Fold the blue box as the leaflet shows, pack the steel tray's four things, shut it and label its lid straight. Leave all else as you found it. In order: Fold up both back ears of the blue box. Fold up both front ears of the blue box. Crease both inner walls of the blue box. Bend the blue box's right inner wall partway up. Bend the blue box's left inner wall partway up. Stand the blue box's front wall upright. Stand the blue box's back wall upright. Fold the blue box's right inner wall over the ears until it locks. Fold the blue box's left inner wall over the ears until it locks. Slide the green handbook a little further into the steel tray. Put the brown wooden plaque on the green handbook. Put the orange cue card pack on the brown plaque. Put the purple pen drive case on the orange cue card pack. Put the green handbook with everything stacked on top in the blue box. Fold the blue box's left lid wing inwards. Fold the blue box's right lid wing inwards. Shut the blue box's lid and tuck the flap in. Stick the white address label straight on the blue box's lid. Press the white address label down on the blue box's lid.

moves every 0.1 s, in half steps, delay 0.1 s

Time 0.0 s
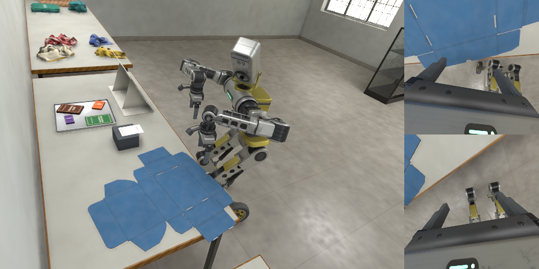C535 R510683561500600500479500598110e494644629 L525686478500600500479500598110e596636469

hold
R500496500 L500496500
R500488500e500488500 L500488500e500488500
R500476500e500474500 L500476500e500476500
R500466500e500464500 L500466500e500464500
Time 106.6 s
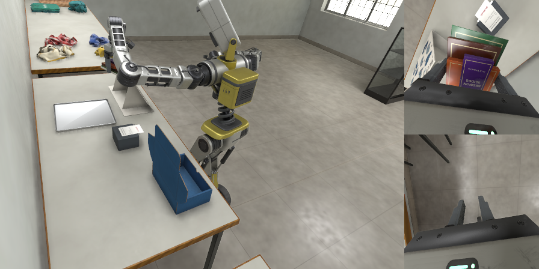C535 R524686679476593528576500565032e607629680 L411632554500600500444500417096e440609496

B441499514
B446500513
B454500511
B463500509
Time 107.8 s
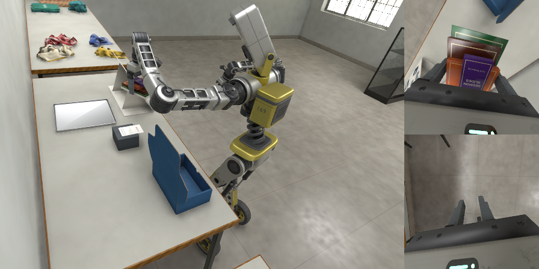C535 R552686642474593527572500569032e635629649 L448632510500600500449500414096e480609454

B489500501
B500500505
B503500512
B501500520
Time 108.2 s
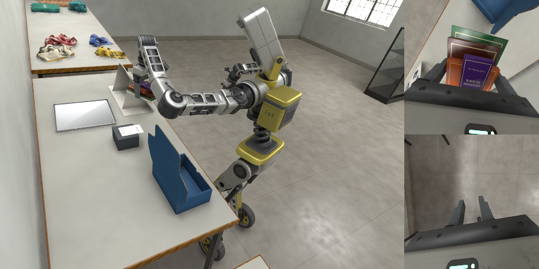C535 R556686638474593527572500570032e639629644 L453632505500600500450500414096e486609448

B500500528
B500500535
R497500500 B500500541
L502498499 B499500548
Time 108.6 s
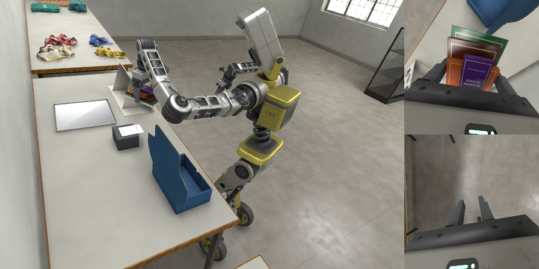C535 R545686634472593524564500576032e625629649 L455632491500600500458500409096e495609437

B499500554
B500500559
L500498500 B500500564
B500500569
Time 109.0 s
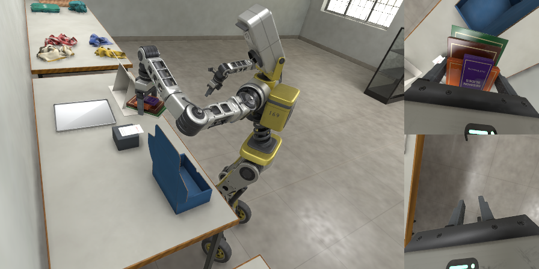C535 R529686625468593520553500585032e608629652 L462632471500600500472500404096e507609425

L500498497 B500500573
B500500577
R500500500 B500500579
B500500581
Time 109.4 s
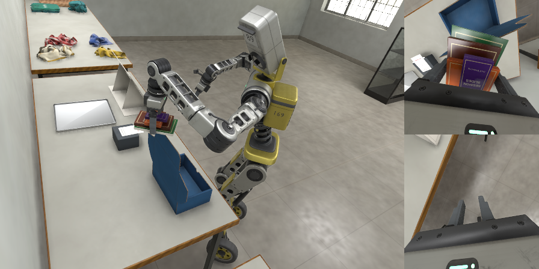C535 R508686608465593512533500595032e579629652 L476632443500600500494500400096e531609408

B500500582
R500500500 B500500582
B500500582
B500500581
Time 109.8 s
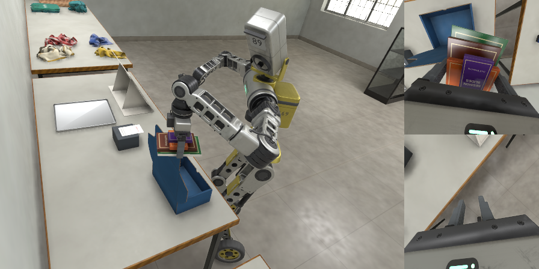C535 R490686584463593503508500600032e548629644 L500632417500600500519500402096e561609396

B500500580
B500500578
B500500574
B500500570
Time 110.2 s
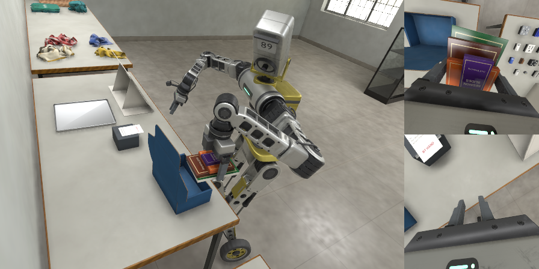C535 R478686557463593494484500599032e520629629 L529632397500600500542500409096e593609392

B500500566
B500500562
B500500556
L498498501 B500500550
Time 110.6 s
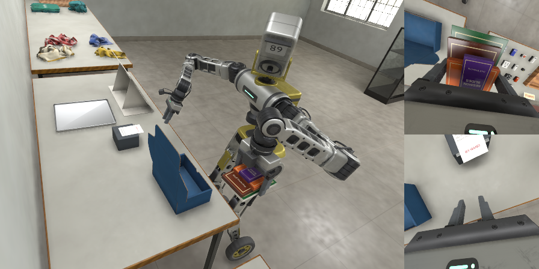C535 R473686533465593487464500593032e499629612 L556632386500600500560500420096e620609395

B500500544
R501500502 B500500537
B500500530
R500500503 L498498501 B500500523
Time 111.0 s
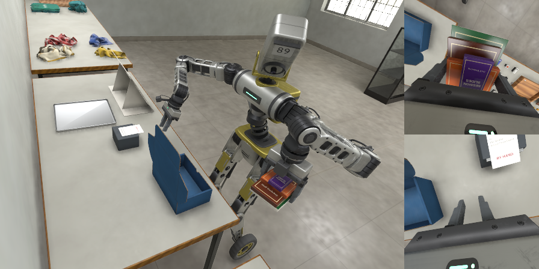C535 R473686516467593482451500587032e488629598 L575632382500600500570500429096e637609400

B500500515
R500500503 L497498502 B500500507
hold
hold
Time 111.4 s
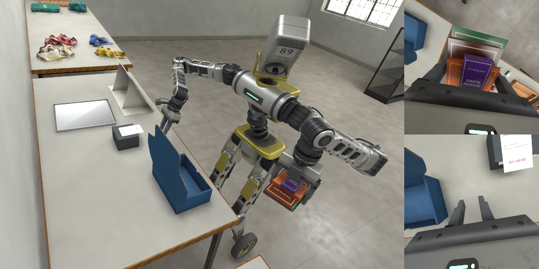C535 R474686510468593480447500585032e485629593 L582632382500600500574500433096e643609402

hold
hold
L475516530500518500500
L450536560500536500500
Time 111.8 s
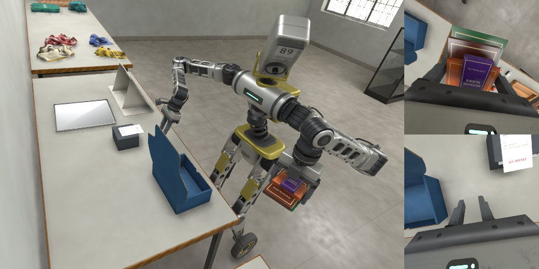C535 R474686511468593480447500585032e485629593 L581633382500600500573500431096e643609402

L441544570500544500500
L441542567500544500500
L442542569501544502500
L441544570501544502500
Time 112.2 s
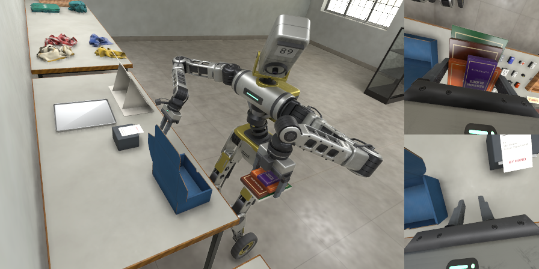C535 R474686511468593480447500585032e485629593 L568643397500600499547499412096e638609400

L441544570500542500500e449490490
L442542569500542500500e443486492
L442542569501544502500
L441542567501544502500
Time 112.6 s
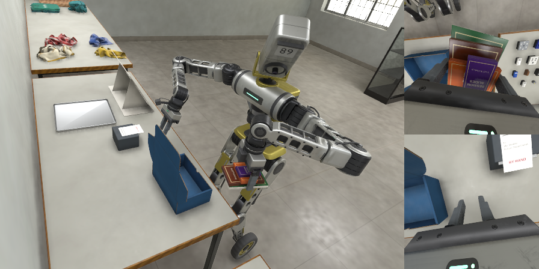C535 R474686511468593480447500585032e485629593 L553654414500600500511500401096e623607397

L441542567500542500500
L441542567500542500500
L442542569501542502500
L442542569501544502500
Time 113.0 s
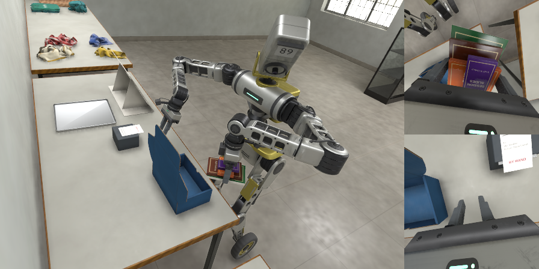C535 R473686511468593480447500585032e485629593 L542662427500600500483500402096e610608397

L441542567500544500500
L441542567500542500500e415510524
L442542569501542502500e415514531
L444542567501542502500e420516535
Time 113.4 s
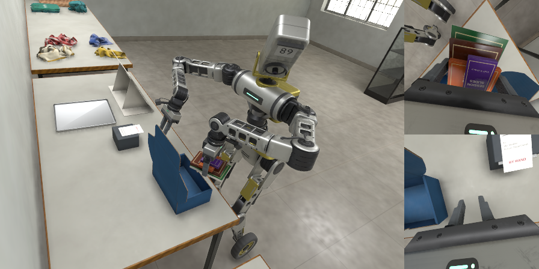C535 R473686511468593480447500585032e485629593 L529672442501600500452500413096e590611401

L442542566498542501500
L441542564498542501500
L440544560501542502500
L440546547501540502500
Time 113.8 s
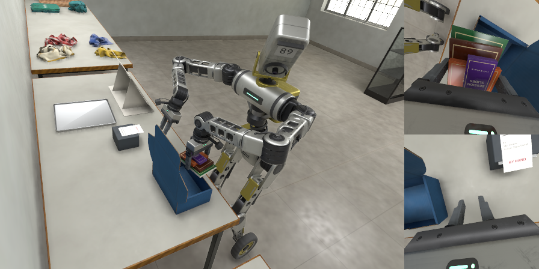C535 R473686511468593480447500585032e485629593 L516682457500600500426500433096e573615410

L444544503500528500500
L453544463500514500500
L470554452
L484564464
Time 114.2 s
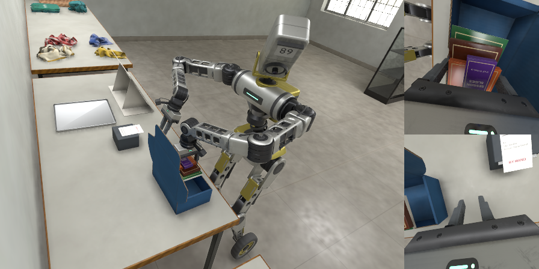C535 R473686511468593480447500585032e485629593 L505693456501600500415501447096e564622417

L494570482
L498572494
L502568499
L502560499
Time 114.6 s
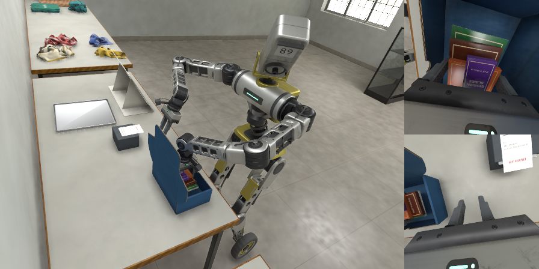C535 R473686511468593480447500585032e485629593 L503709453501600500415500447096e563630419

L502546499
L500532500
L500514500
hold
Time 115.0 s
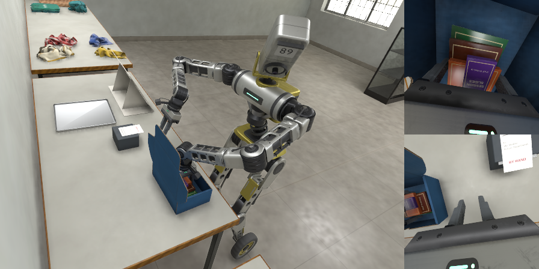C535 R474686511468593480447500585032e485629593 L504718452500600500415500447096e563636421

L500500500
hold
R502496496500504500500 L500502500500500500513
R511478476499518496500
R524460453497534490500 L500494500
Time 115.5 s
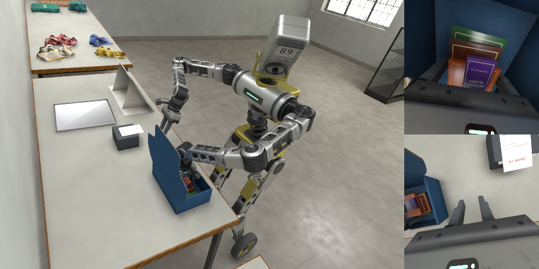C535 R474685510468593481450500586032e485629593 L503718452500600500415500447109e563637421

R528452442497544487500 L501454502
R528450442499546488500 L502410499
R528448442499546488500 L505390493501504502500
R528450442497546490503 L511396479501510502496
